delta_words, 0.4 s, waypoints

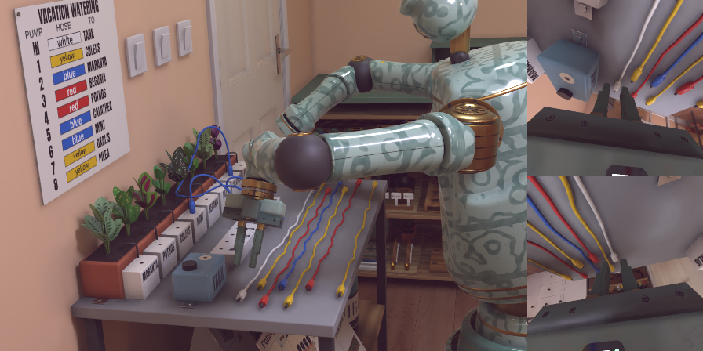R 81 577 1871, 15 81 57, -96 -2 28, 19. L -68 574 1340, -24 88 -42, 96 15 -23, 19. Base. Camera 632, -2 29 96, 100 6 0

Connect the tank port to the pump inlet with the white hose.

R right 9 down 33 away 37 tipaway 2 tipright 2 L left 6 down 37 near 34 tipnear 3 cw 2 tipright 1 B500500500
